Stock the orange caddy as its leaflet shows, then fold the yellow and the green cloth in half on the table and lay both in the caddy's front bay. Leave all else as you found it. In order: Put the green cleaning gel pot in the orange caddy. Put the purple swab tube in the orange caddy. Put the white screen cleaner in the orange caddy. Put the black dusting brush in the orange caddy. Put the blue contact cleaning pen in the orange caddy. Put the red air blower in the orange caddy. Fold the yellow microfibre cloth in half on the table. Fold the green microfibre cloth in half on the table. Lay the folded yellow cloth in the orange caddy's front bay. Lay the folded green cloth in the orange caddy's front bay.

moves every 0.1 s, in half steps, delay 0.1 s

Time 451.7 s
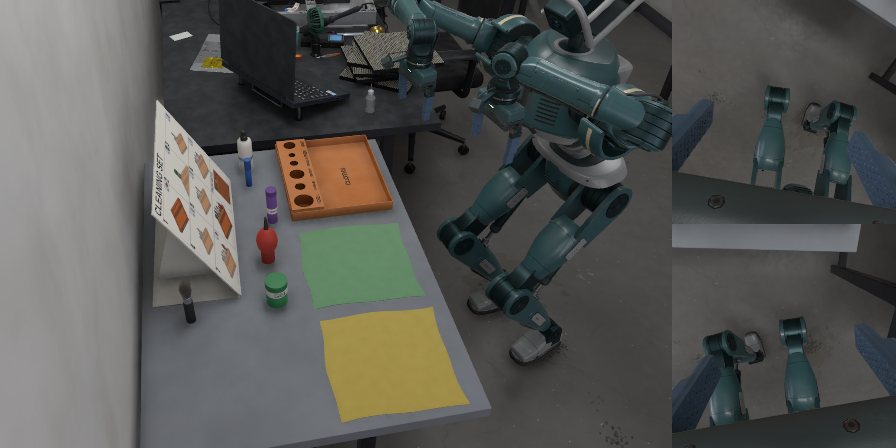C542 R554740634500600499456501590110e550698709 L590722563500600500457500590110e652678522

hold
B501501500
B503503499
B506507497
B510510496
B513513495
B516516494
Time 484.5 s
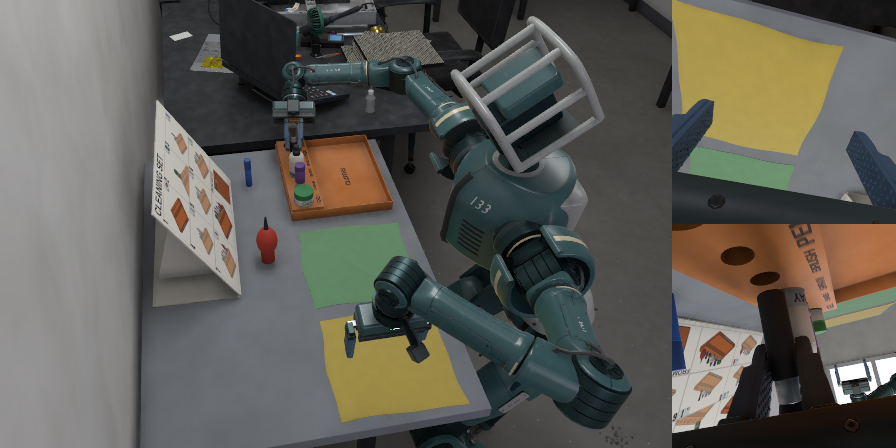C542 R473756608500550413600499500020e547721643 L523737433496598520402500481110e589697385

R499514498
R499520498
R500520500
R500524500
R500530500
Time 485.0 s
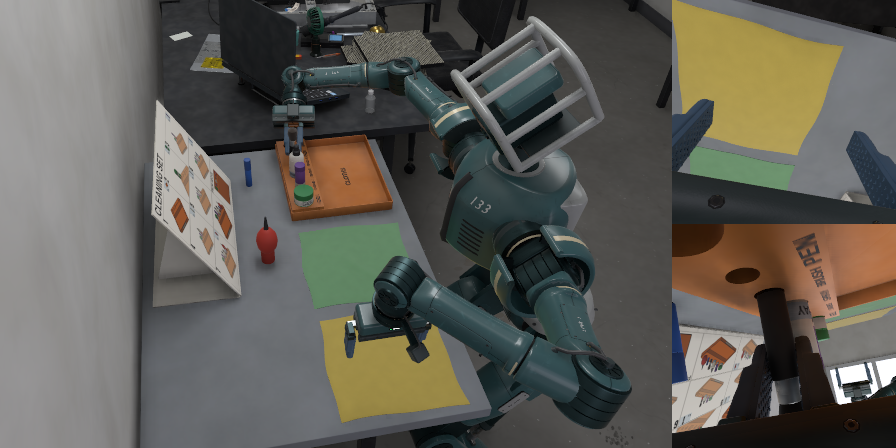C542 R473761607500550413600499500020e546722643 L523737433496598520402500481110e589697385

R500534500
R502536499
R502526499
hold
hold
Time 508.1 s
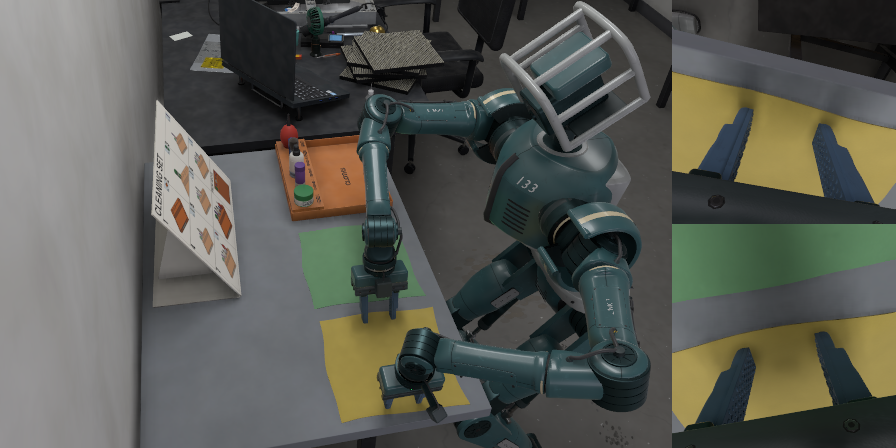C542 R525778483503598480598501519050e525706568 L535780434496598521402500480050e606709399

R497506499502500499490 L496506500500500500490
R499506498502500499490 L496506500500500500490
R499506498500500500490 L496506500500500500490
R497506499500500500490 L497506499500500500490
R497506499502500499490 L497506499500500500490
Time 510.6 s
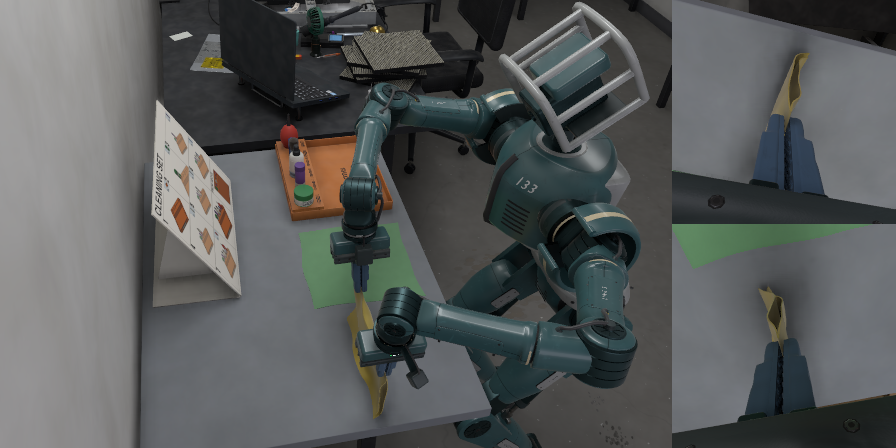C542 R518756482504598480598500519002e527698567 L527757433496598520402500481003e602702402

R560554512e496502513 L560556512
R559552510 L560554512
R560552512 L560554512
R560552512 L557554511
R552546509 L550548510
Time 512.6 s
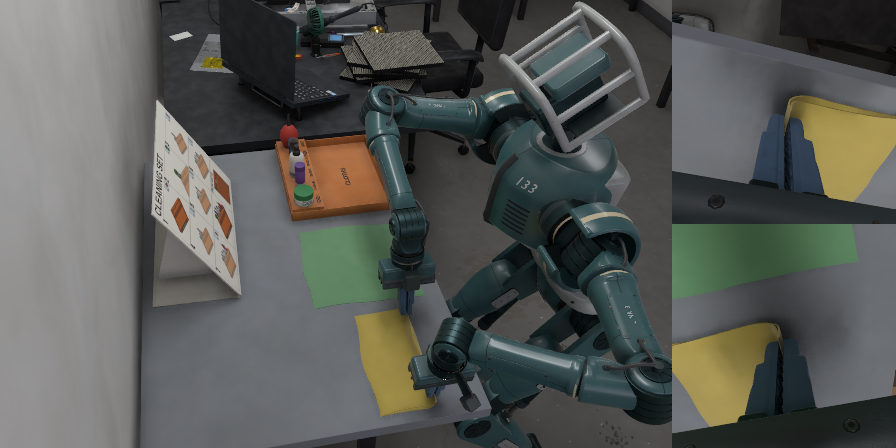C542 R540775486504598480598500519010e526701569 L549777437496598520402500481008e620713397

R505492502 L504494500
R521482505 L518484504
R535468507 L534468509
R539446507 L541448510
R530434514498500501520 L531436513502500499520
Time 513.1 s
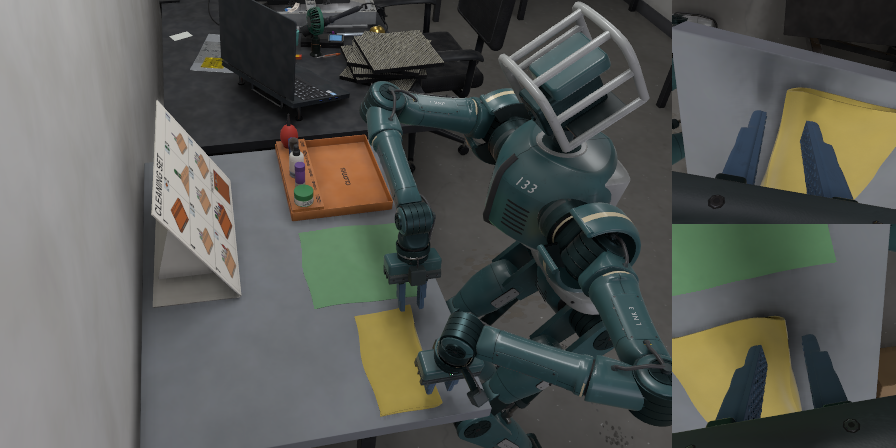C542 R545770487504598480598500519030e528695570 L554771438495598520402499481030e626715397

R498450544 L500450540
R465472572e495482579 L468470568
R451492588 L449488585e405440513
R450502591502500499500 L446500588
R448506592 L447504590498500501500
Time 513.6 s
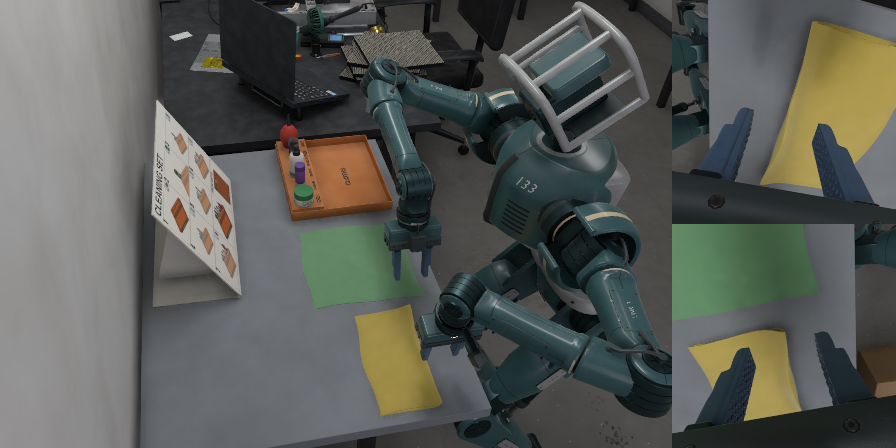C542 R540761503504598479598500519050e527692591 L549762454496598520402500481050e609705399

R448508592 L445506591
R449508594 L445506591e400462547
R449506594 L447506590e406468553
R449506594 L447506590501502502500e408476561
R450506591 L445506591e412484565
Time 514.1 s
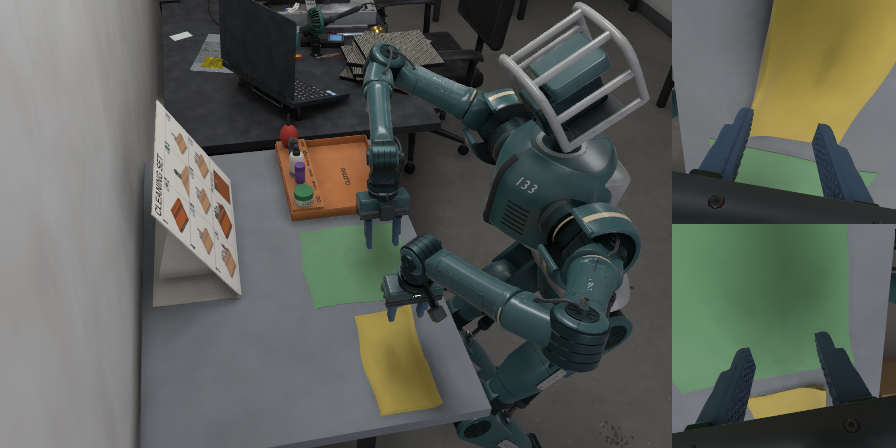C542 R525762528504598479598500519050e531697617 L535763478497598520402500481050e582695413

R450506591502502499500 L445506591e418490569
R451506588 L449504585e428494570
R461506574 L460504570e445498560
R471504553 L470502551e462500544
R484500526 L484502526
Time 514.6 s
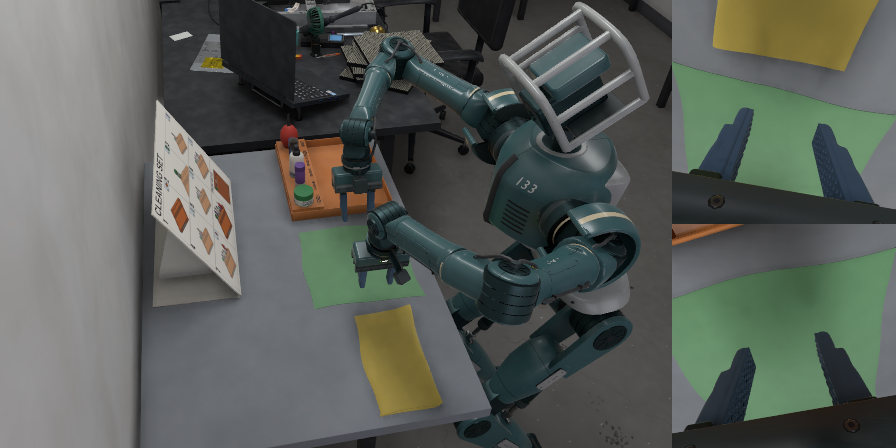C542 R513764551504598479598500518050e539702633 L523765500497598520402500482050e565694430

hold
R500500500
hold
R500502500 L498502501
R497520499500498500500 L498520501500498500500
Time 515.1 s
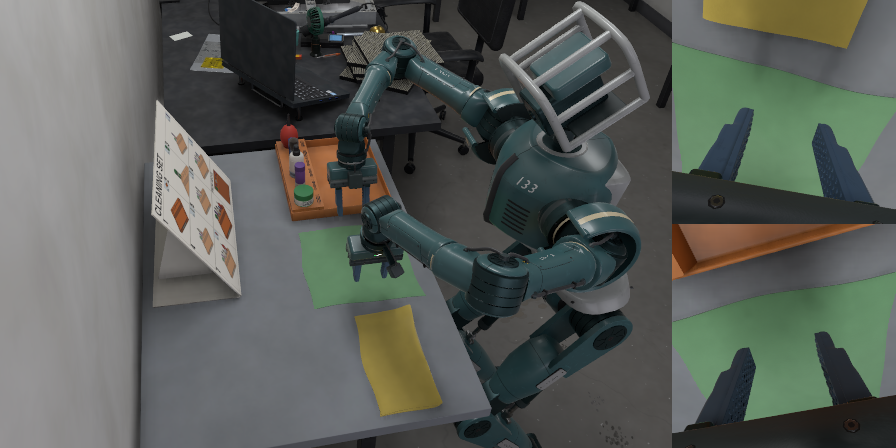C542 R512764553504598479598500518050e540702633 L521765502496598520402500482050e564694430

R496540500500496500500 L499542503500496500500
R493556499500496500500 L500558504500496500500
R494562501500496500500 L500562504500496500500
R496552502 L501548502
R500532500 L500532500
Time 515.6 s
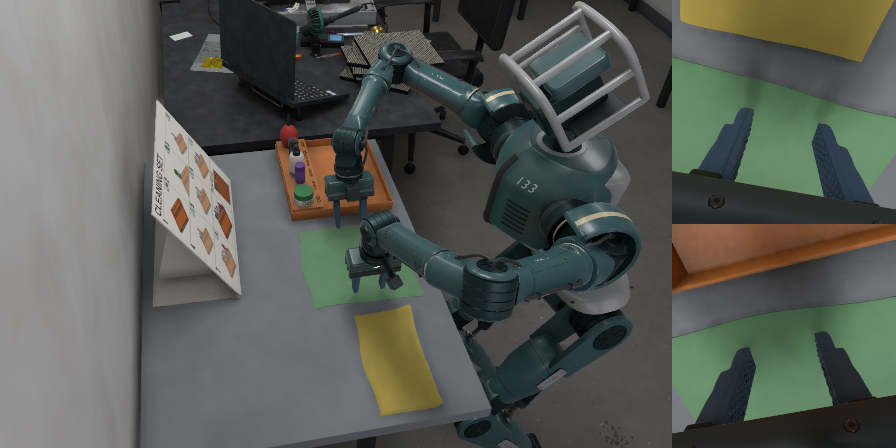C542 R510776553505598480598500521050e537708632 L521777503496598520402500479050e561700432

R502514499 L500516500
hold
hold
R499506498500498500490 L498506501500500500490
R499506498500498500490 L497506499500500500490
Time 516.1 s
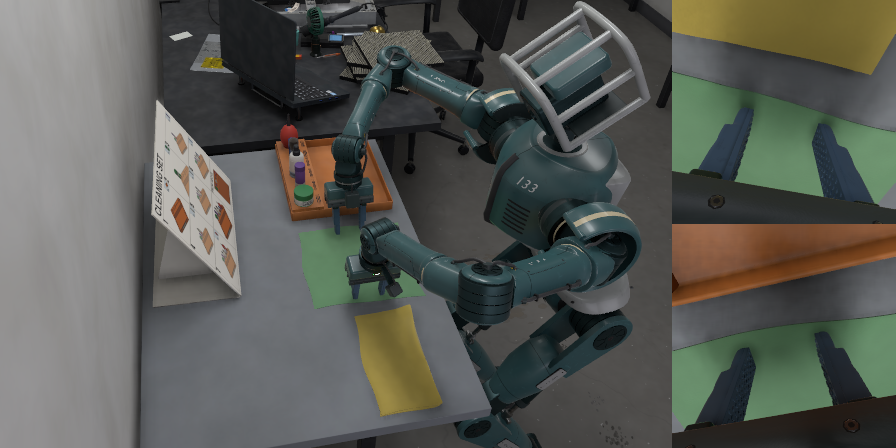C542 R510778553504598480598501522048e537709632 L521780503496598520402500479049e560701432

R496506497499500498490 L496506500500500500490
R496506497499500498490 L495506498500498500490
R496506497500500500490 L493506499500500500490
R499506498502500499490 L496506500500500500490
R499506498501500497490 L496506500500500500490
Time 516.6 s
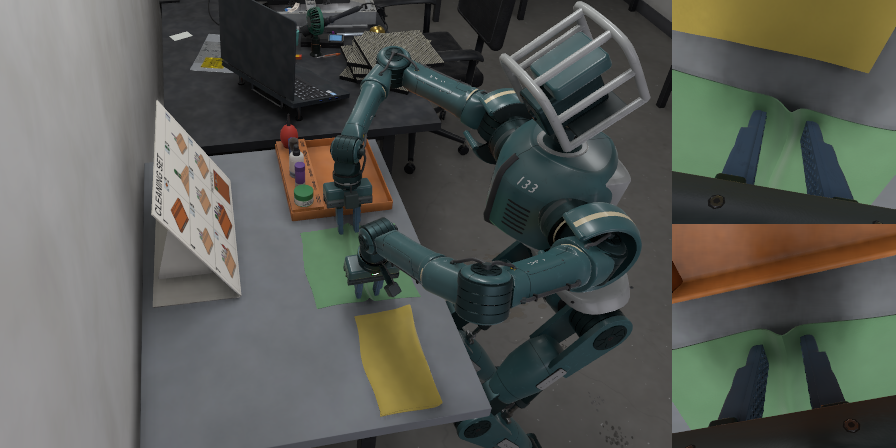C542 R510778553504598480598501522022e537709631 L520780503496598521402500478022e560701432

R497506499499500498490 L497506499500500500490
R497506499500500500491 L496506500500500500490
R499506498500500500494 L497506499500500500494
R499506498499500498495e499496498 L497506499500500500495
hold
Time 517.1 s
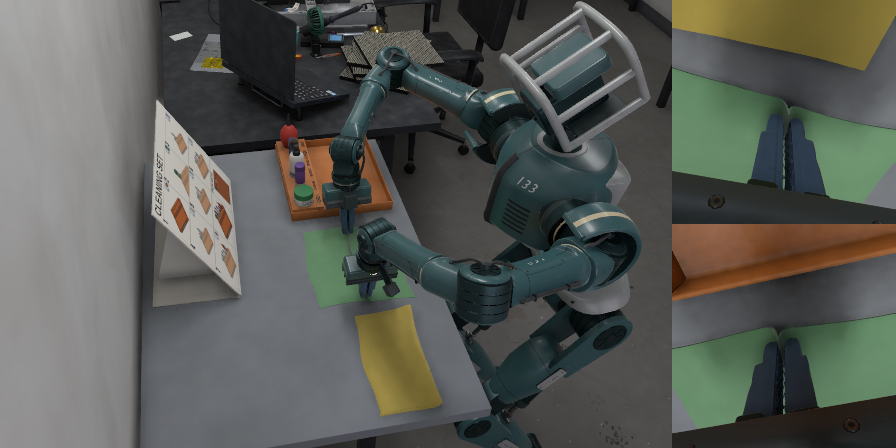C542 R509778552504598479598500522003e537708631 L520780503495598521402500478003e560701432

L500506500
hold
R497502499 L500500500
R495480498 L496478500
R490450498 L490450498e508472503
R483426497 L485426497
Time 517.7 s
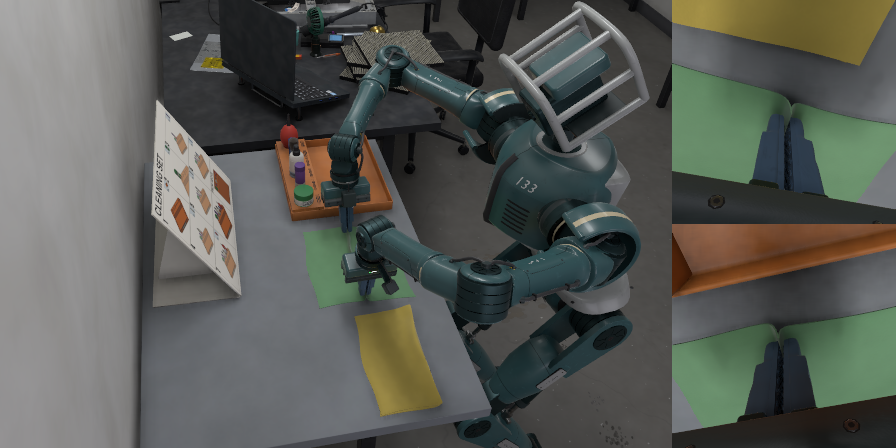C542 R508773552505598479597500522003e537706631 L519775503496598521402500478003e561698432

R475418495 L478418496
R461422491 L462420492
R452428489502500499500e488468468 L452426489
R444432488e487466462 L447430489
R449440488e485478463 L450436490
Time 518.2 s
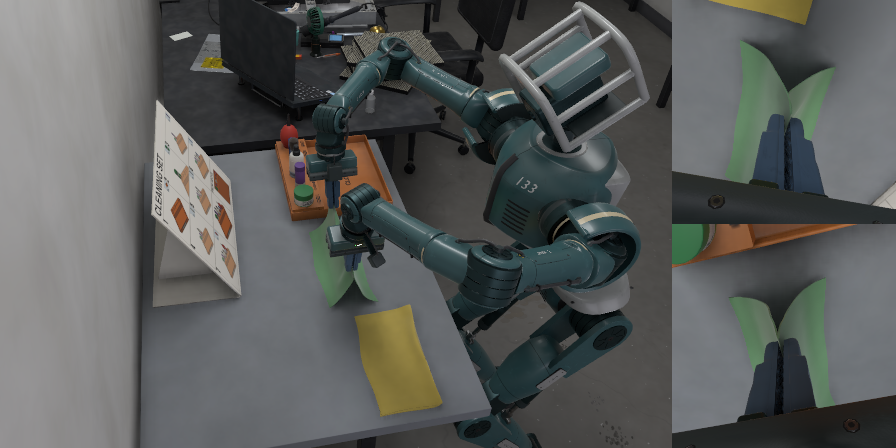C542 R497752550505598480598500522003e535698624 L508754501496598520402500478003e561692435

R474464493e493490481 L473464496
R503492501 L503494501
R530522507 L532524506
R551544512 L550544510
R561554514 L558556513
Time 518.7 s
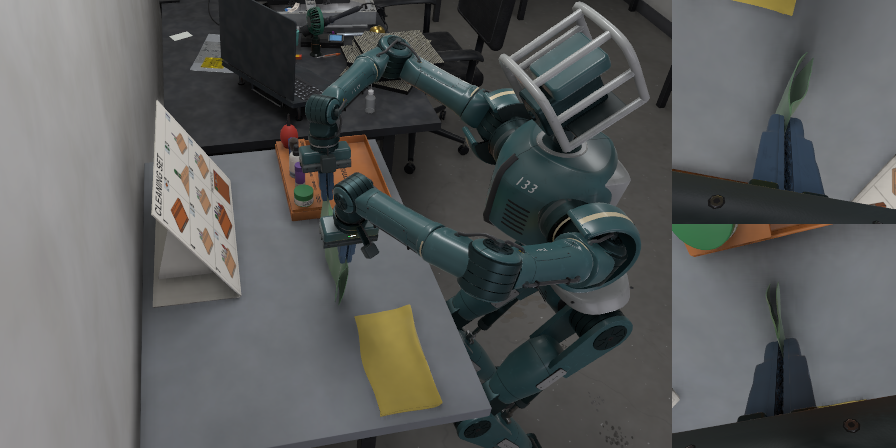C542 R500753550505598480598500522003e536699626 L510754501496598520402500478003e562691434

R560554512 L558556513
R558554513 L558554513e507504487
R558554513500500500500 L558554513e506502490
R561552514 L558554513
R558550513e516510523 L556554512
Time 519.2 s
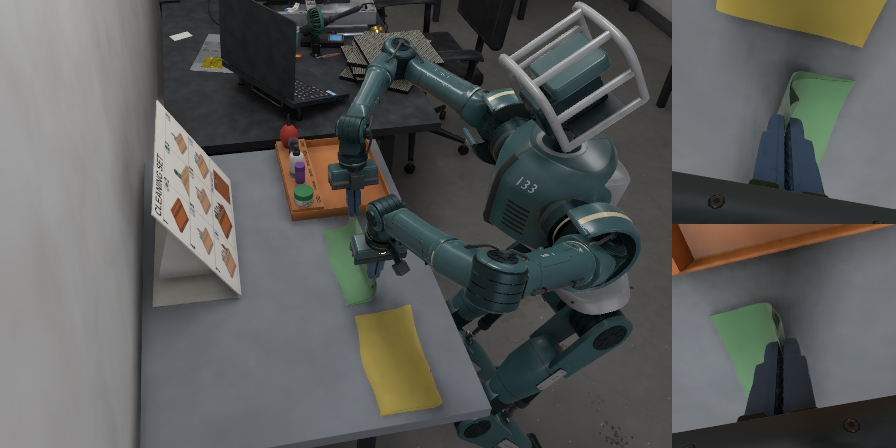C542 R516767554504598480598500522003e540704635 L527769505495598520402500478003e564693431

R551546512 L550546510
R542536508 L542536508
R525520505 L523522506
L508508503
hold
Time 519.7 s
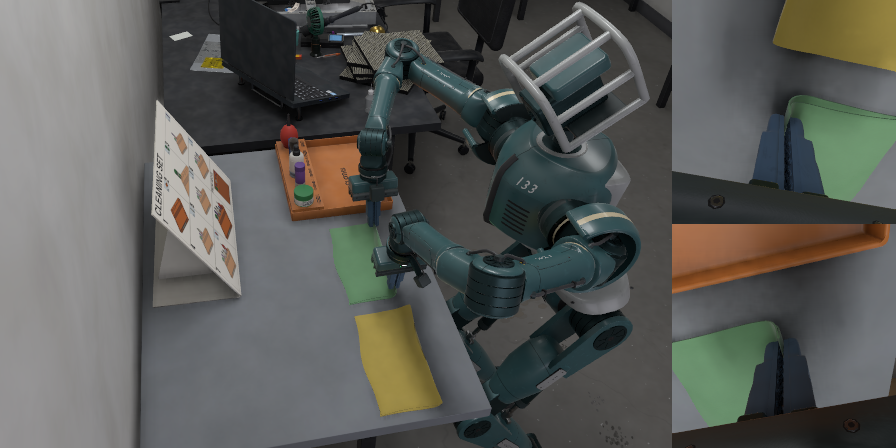C542 R525775556505598480598500522003e543706638 L536777507496598521402500478003e563695431

hold
R500500500500500500527 L500498500500500500527
hold
R500498500 L500498500
R503494501 L503494501
R518482504 L518482504
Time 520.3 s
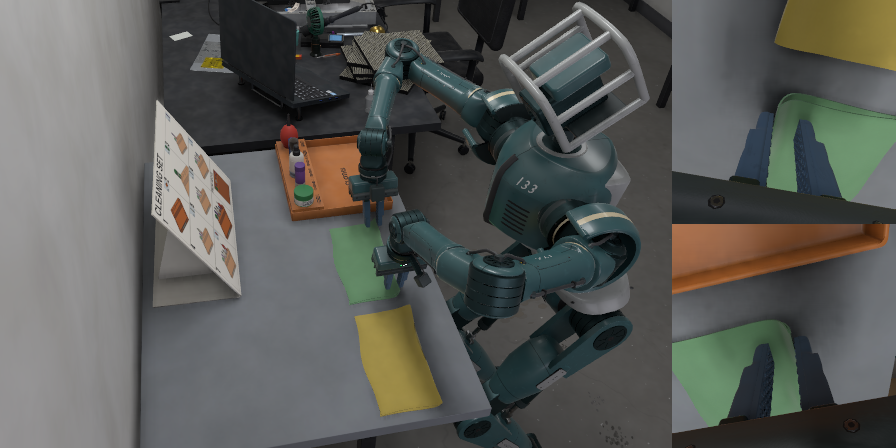C542 R525775556505598480598500522028e543706638 L536776507496598521402500478028e564695431

R533468508 L535468507
R539450509 L540448509
R536438500500500500515 L535438502500500500515
R526448467 L526448467e544476464
R515468429500500500500 L517468424e566496435
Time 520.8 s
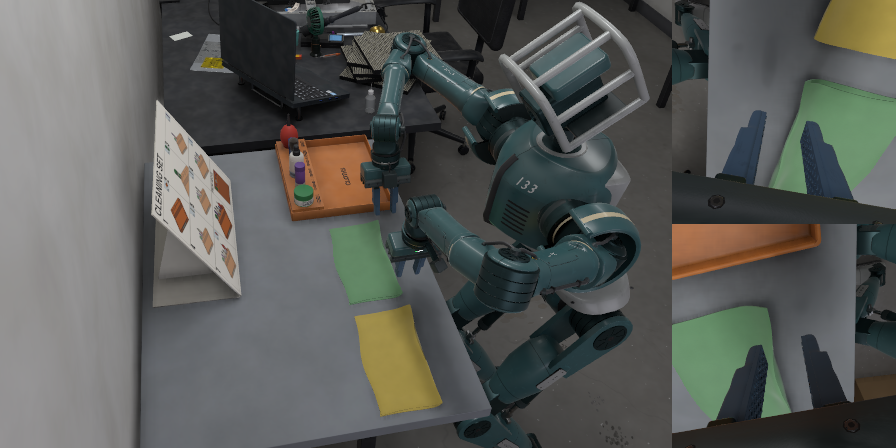C542 R533763556504598480598500522037e545702639 L544764507495598520402500478039e571688426

R512488406 L512490401499502498500e573518424
R512500400500502500500 L512502397e579530426
R513504399 L513506399e583536430
R512506397 L514506396500502500500e588538439
R512506397 L511506395
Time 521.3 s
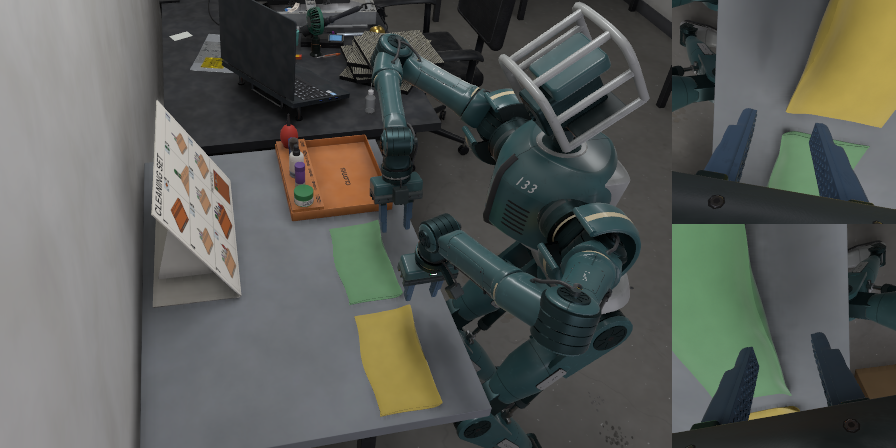C542 R537761530504598480598500521045e531694613 L548762481496598520402500479045e593696406

R512506400497502499500e476490396 L512506397
R512506401e484492398 L512506397499500498500
R512504400 L512506397
R512504400 L512506397499502498500
R512506404 L512506401
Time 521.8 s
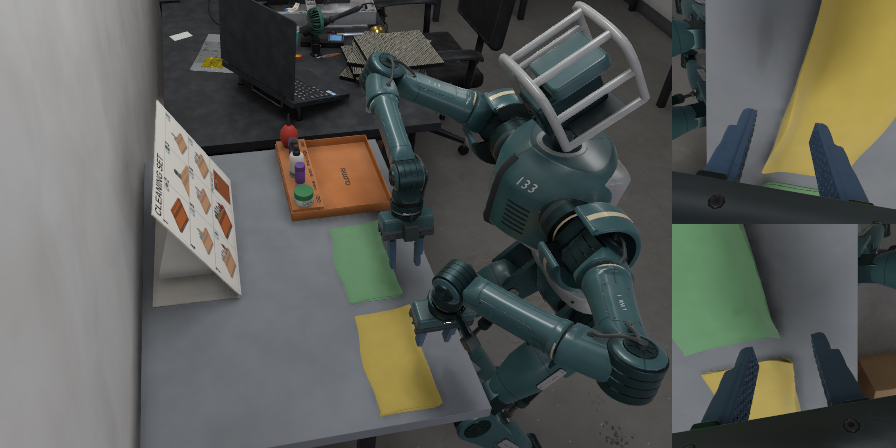C542 R541763503505598480598500520045e526693584 L551764453496598521402500480045e616708398

R510504423 L510506419
R506502445498502501500 L507504443
R502502472 L502500470
R500500491
R500500500500500500500
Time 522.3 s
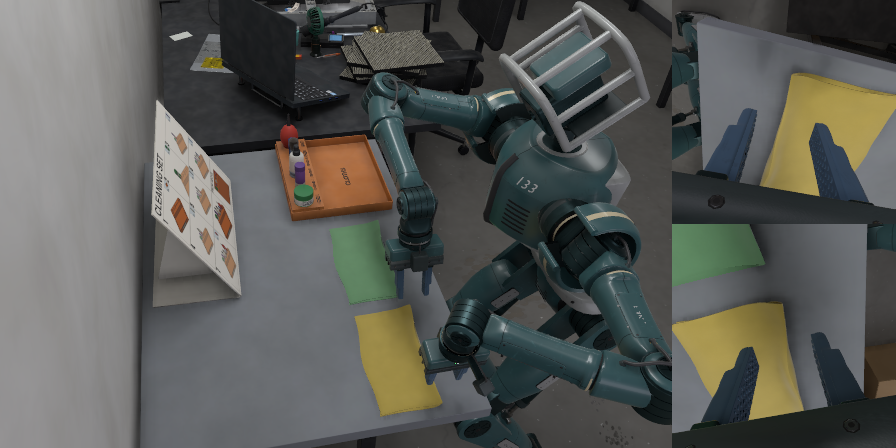C542 R543764487504598480598500519045e527695571 L553765437496598521402500481045e624713397

R500500500
hold
R500504500 L500504500
R501520497 L496522502500502500500
R500540496500502500500 L496542505
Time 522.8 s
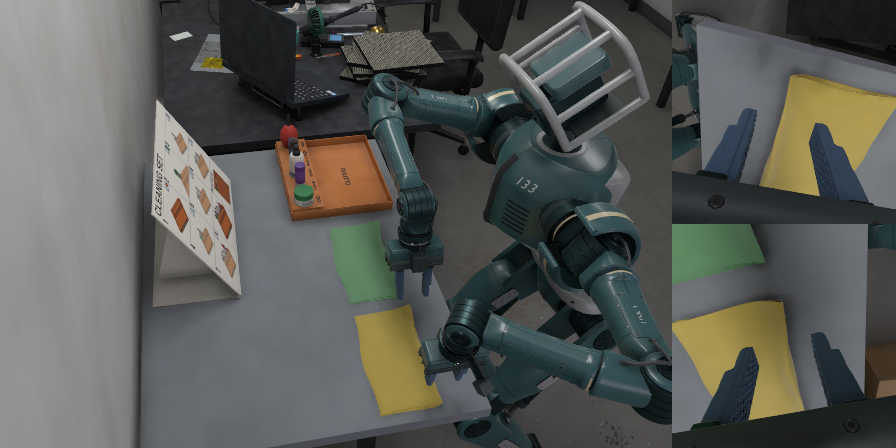C542 R543764487504598480598500519045e527695571 L553765437496598520402500481045e624713397

R500554496 L494556505500502500500
R502560495500502500500 L496562505
R503550496e500514487 L496552502501502502500
R502532499e501506493 L498534501
R500514500e499506498 L500516500
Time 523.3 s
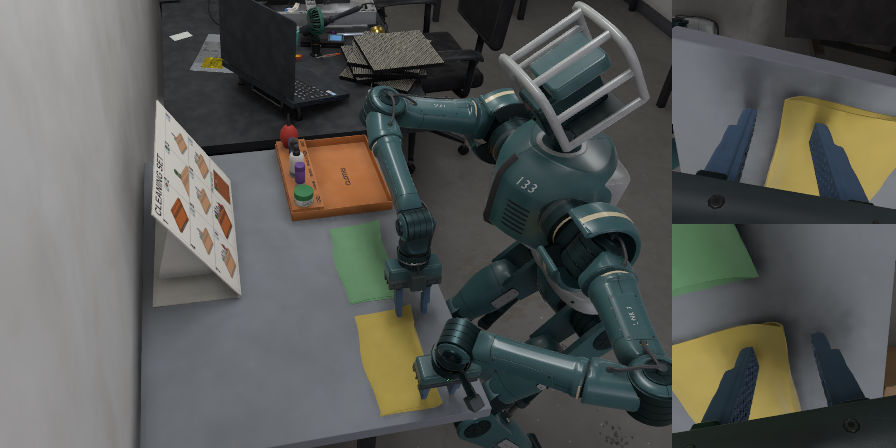C542 R543778486504598480598500518045e527701567 L551779438496598521402500483045e621715397

hold
hold
R495506498500500500489 L496508500501500497489
R487506497500500500478 L491506500501500497478
R486506498 L488506499
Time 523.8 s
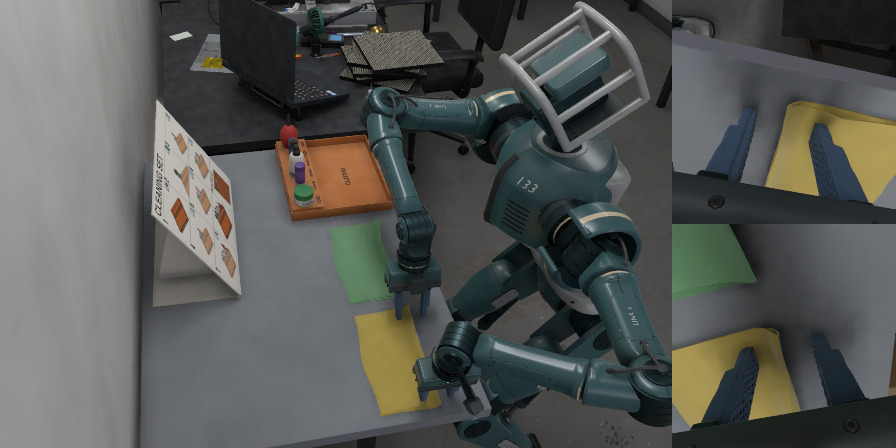C542 R542779486503598479598501518037e526701567 L550779438495598520402499483036e621715397

R489506497501500497479 L489506501501500497480
R492506497 L491506500
R492506497501500497493 L491506500501500497493
R487506497502500499494 L488506499501500497494
R483506497 L486506498
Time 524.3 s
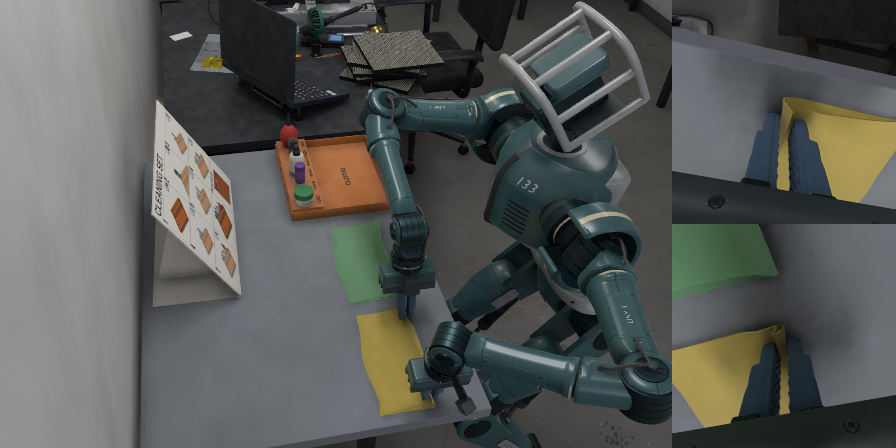C542 R540778485504598479598500518003e526702567 L548779438496598520402500483006e617713397

R486506498500500500500 L488506499500500500500
R490506498
L496506500501500502490
hold
L496506497500500500500
